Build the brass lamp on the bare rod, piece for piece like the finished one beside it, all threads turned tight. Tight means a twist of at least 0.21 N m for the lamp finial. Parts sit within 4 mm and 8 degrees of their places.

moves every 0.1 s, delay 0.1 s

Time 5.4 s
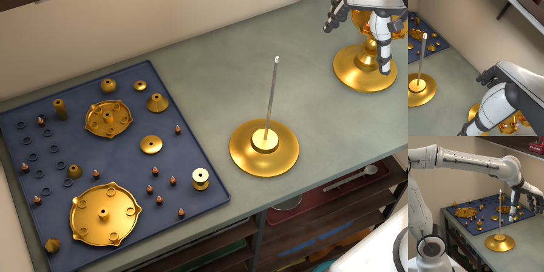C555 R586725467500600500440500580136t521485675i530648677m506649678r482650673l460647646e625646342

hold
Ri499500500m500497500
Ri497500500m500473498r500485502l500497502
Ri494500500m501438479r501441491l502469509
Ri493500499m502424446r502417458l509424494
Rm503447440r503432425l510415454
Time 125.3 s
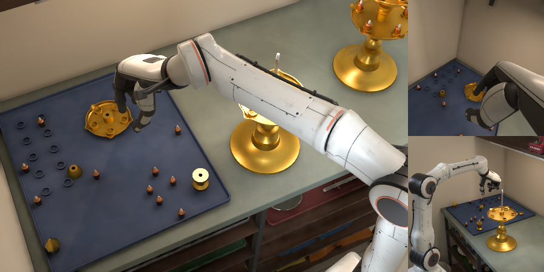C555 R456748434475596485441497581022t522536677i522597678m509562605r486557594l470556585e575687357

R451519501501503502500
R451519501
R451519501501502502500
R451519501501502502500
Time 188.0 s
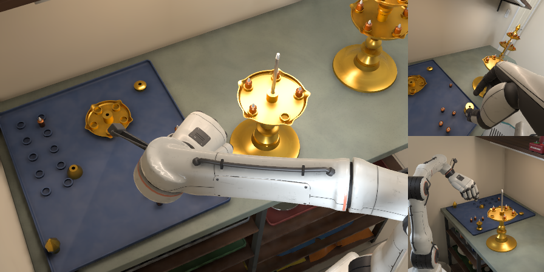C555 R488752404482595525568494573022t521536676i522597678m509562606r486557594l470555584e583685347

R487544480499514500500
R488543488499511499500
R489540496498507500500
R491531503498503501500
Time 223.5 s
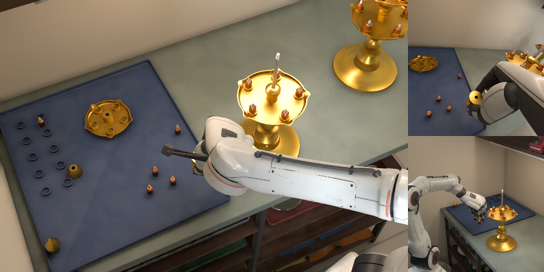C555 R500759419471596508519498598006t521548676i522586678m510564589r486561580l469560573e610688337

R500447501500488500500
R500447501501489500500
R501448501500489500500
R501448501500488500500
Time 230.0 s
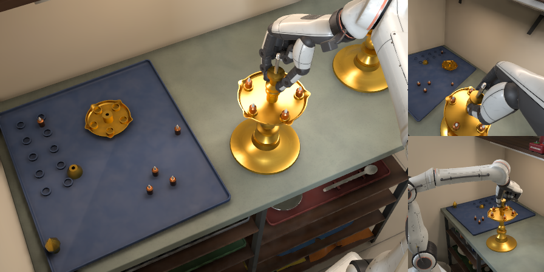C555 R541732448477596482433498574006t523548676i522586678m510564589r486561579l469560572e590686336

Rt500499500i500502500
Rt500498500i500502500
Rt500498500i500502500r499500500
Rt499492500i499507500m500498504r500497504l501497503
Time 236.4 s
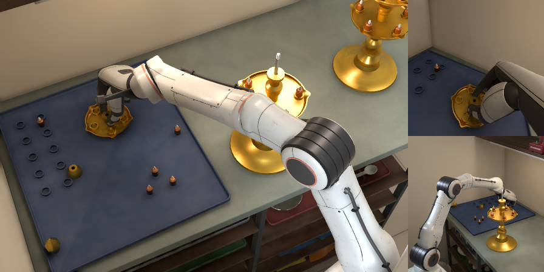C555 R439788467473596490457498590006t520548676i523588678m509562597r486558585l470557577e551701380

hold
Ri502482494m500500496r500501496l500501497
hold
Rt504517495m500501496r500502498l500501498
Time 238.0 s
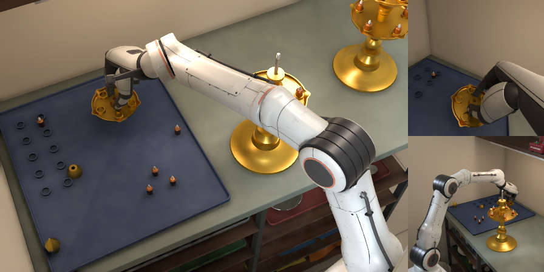C555 R451769468473596489455497589007t522548676i522588678m509564589r486561579l469560572e560695375

R545470504499497500500
R545470504500497500500
R545470504500497499500
R546469504499497499500
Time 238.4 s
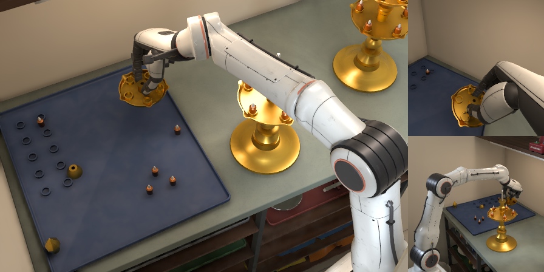C555 R470756470473595488451497587007t522548676i522588678m509564589r486561579l469560572e571690369

R546469505499496499500
R546469505
R545470504500497499500
R545470504500496499500
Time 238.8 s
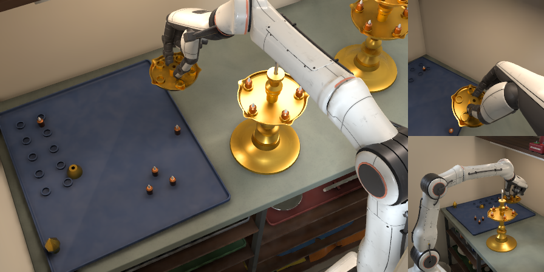C555 R489744472473596487447497585007t523548676i522588678m509564589r486561579l469560572e579687364

R545469505499496500500
R546470504499497499500
R546469503499497499500
R546470501499497499500
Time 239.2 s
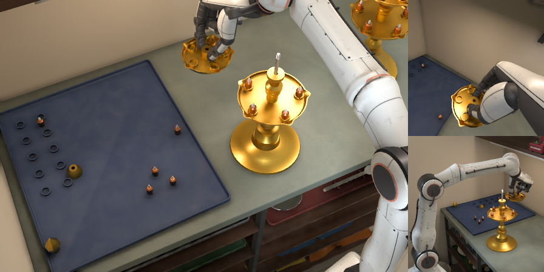C555 R512729473474595485443497582007t523548676i522588678m509564589r486561579l469560572e584687362

R546472500499497499500
R547472498500497499500
R546473495500497499500t502518494
R546474492499497499500
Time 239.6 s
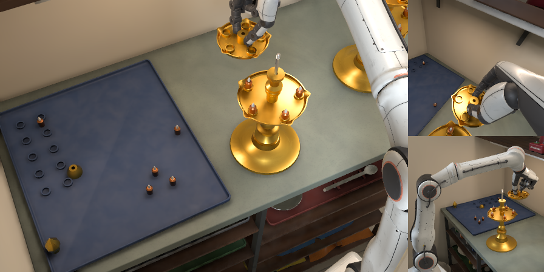C555 R529719472475596485440496580007t523548676i522588678m509564589r486561579l469560572e587686360

R547475490499496499500
R547476488499496499500
R547477486499497499500
R546479484498497499500
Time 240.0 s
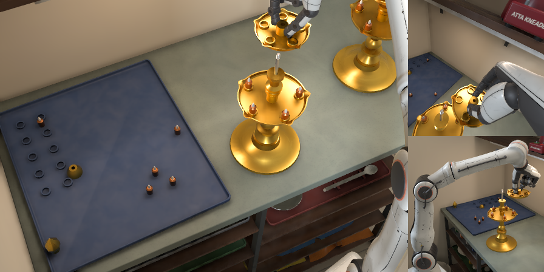C555 R552707466476596484436496577007t522548676i522588678m509564589r486561579l469560572e589686358

R544480483498497499500
R536483486499497499500
R527487487
R513492488498498499500
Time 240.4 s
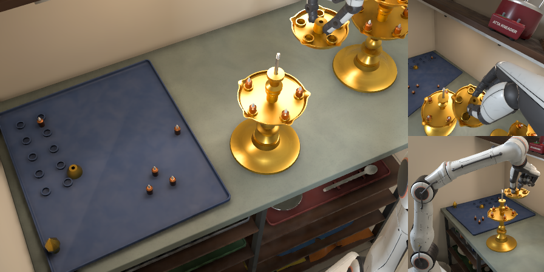C555 R565701461476596484434496575007t522548676i522588678m509564589r486561579l469560572e591686357

R500497488
R489500490
R484502491
R489502495
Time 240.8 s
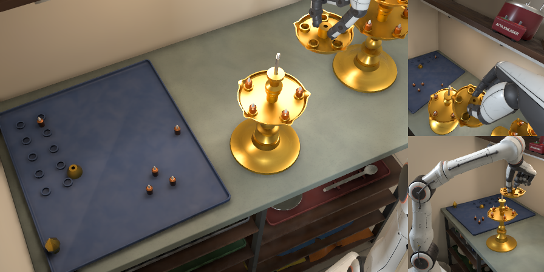C555 R562701456477596482433498574007t522548676i522588678m509564589r486561579l469560572e590685354

R496500497
hold
hold
hold
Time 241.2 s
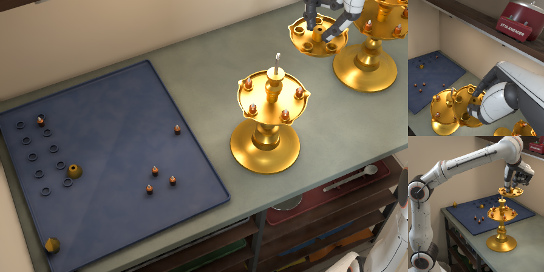C555 R561701455477596482433498574007t522548676i522588678m509564589r486561579l469560572e590685353

hold
R500499500
R499500500
hold
hold
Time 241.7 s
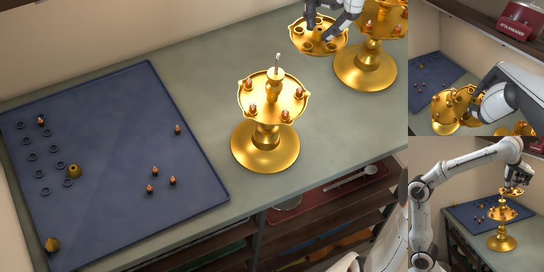C555 R561702456477596482433498574007t522548676i522588678m509564589r486561579l469560572e590685353

hold
R490499495
R479499491
R468499486
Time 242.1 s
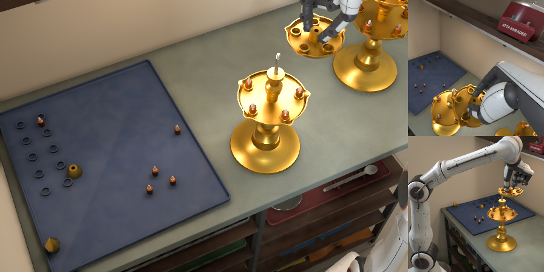C555 R556702454477596481433498574007t522548676i522588678m509564589r486561579l469560572e590685351

R463499485
R468498486
R476499490
R486501494
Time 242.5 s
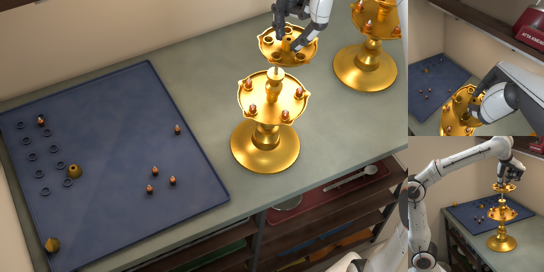C555 R542702448478596481433499574007t522548676i522588678m509564589r486561579l469560572e589685345

R494503497
R499503498
R501503499500500501500
R502502500
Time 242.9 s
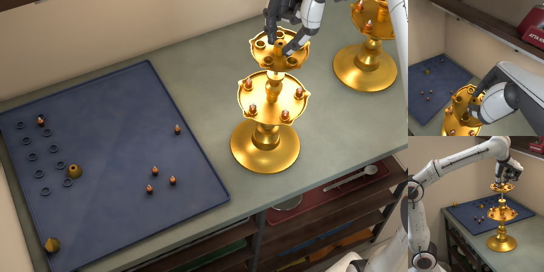C555 R541704447477596482433498574007t522548676i522588678m509564589r486561579l469560572e590685343

R501501501
R500501501
hold
R499500501
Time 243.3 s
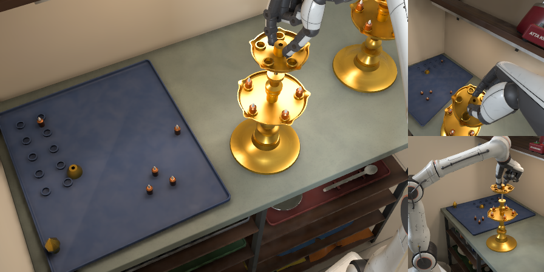C555 R541704448477596482433498574007t522548676i522588678m509564589r486561579l469560572e590685343

R499500500
R499500499
R500499498
R501500498
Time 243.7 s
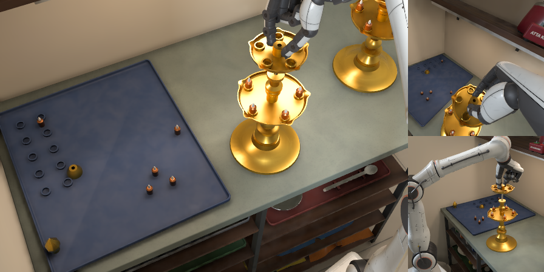C555 R541705448477596482433498574007t522548676i522588678m509564589r486561579l469560572e590685343

hold
R501500500
R501501500
hold
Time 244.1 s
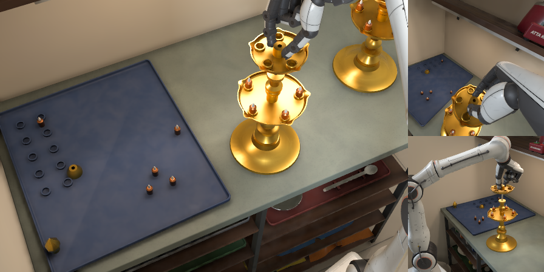C555 R541705448477596482433498574007t522548676i522588678m509564589r486561579l469560572e590685343

hold
hold
R500507500
R500516500500501500500
R501523499500503500500
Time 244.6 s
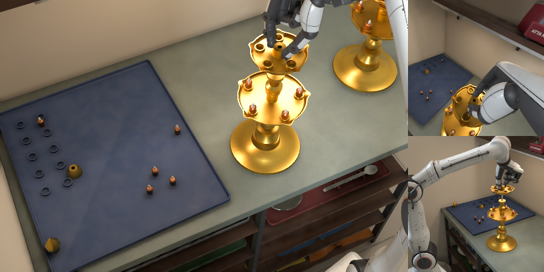C555 R541708448477596482433498574007t522548676i522588678m509564589r486561579l469560572e590685341

R501526499500505500500
R501523499500504500500
R501517499501502500500
R501508499t503516495
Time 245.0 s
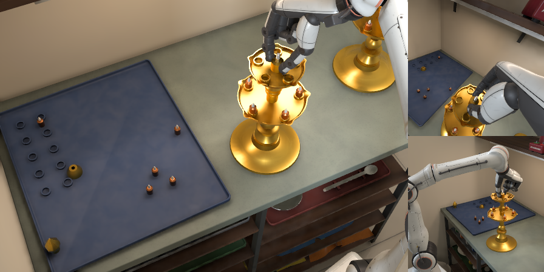C555 R541719448476595483437498578007t522548676i522588678m509564589r486561579l469560572e590686336

hold
hold
Rt502512496i502486496
Rt501504499i501495499
Rt500499500i500501500
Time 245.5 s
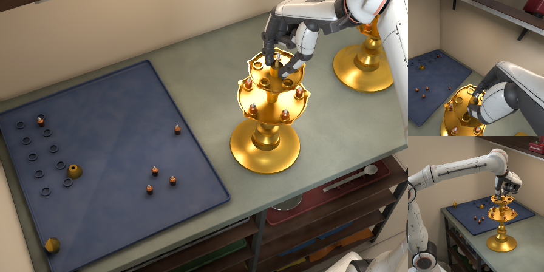C555 R541720448476596484437497578008t522547676i522589678m509564589r486561579l469560572e590686336

Rt500499500i500501500
R500500500t500498500i500501500
Rt500498500i500502500
Rt500492500i500506500m500499502r500499502l500499502
Rt500492500i499506500m500501505
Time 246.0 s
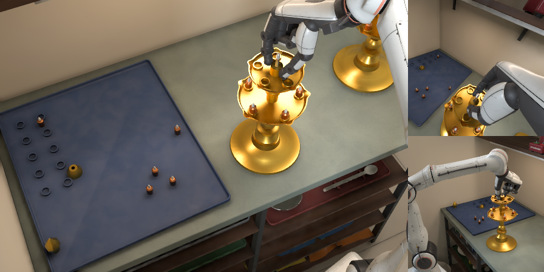C555 R541720448476596484437497578014t521544676i522593678m509564589r486561580l468560572e590686336

Ri499503500m500499508r500497508l501498506
Rt500493501m500498507r500498505l502497508
R502498499t500492501m500499505r500496506l501499505
R504491501t500491502i499500500m500500503r500497505l500500502
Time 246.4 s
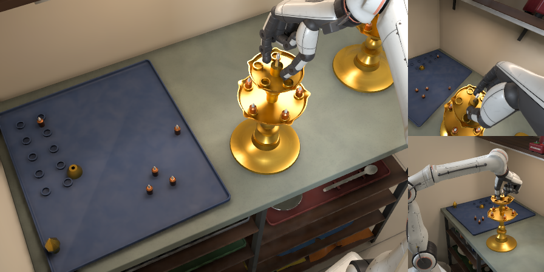C555 R541719448476596483437498578020t522539676i522597678m509563598r486556588l469557580e590686336

R508482504t499491502i499500500m500500503l500500502
R511473508t500498501i500500499m500500503r500500503
R512468509t500502500i501500500m500500503r500501502l501500502
R511472508t500503499m500500503r500501502l501500502
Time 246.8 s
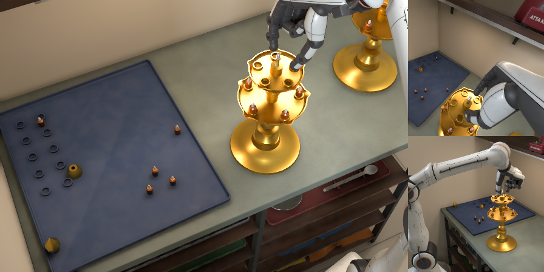C555 R545709451476596484437497578025t521534677i522598678m509562601r486556592l469556582e590685341

R507479505m499500503r500501502
R504489502i499499500m499500503l500499501
Rr500501501l500499501
hold
